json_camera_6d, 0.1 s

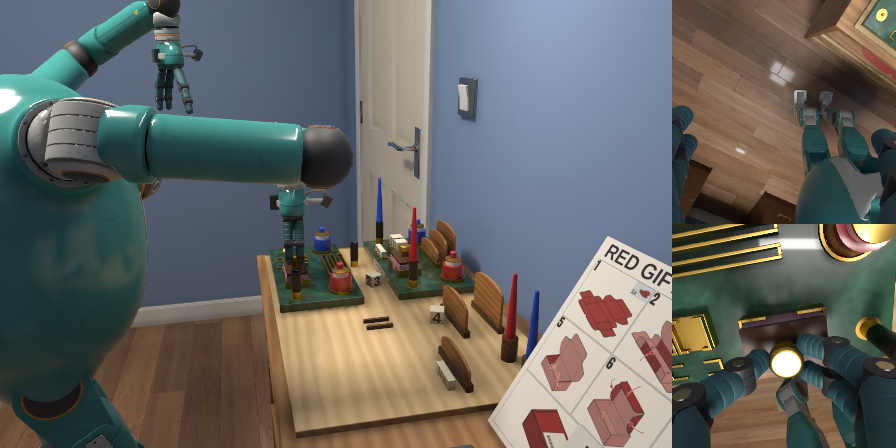R -87 64 1159, 2 95 31, 7 31 -95, 19, tips 0 -19 146, 12 17 147, -12 18 147. L -389 -287 1328, 3 95 30, 62 22 -75, 126, tips 0 75 145, 12 -74 147, -12 -74 147. Base. Camera 507, -3 -95 -31
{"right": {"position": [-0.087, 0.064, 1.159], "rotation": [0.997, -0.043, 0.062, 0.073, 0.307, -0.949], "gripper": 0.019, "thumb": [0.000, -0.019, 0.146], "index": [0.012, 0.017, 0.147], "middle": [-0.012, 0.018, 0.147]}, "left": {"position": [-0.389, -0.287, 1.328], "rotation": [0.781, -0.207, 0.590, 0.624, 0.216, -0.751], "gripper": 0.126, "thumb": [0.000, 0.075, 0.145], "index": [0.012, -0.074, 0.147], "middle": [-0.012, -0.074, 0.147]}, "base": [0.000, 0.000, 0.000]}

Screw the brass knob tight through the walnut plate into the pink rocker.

{"right": {"position": [-0.086, 0.064, 1.159], "rotation": [0.976, 0.046, -0.214, -0.217, 0.307, -0.927], "gripper": 0.004, "thumb": [0.000, -0.018, 0.146], "index": [0.012, 0.014, 0.147], "middle": [-0.012, 0.016, 0.147]}, "left": {"position": [-0.389, -0.287, 1.328], "rotation": [0.781, -0.207, 0.590, 0.624, 0.216, -0.751], "gripper": 0.126, "thumb": [0.000, 0.075, 0.145], "index": [0.012, -0.074, 0.147], "middle": [-0.012, -0.074, 0.147]}, "base": [0.000, 0.000, 0.000]}
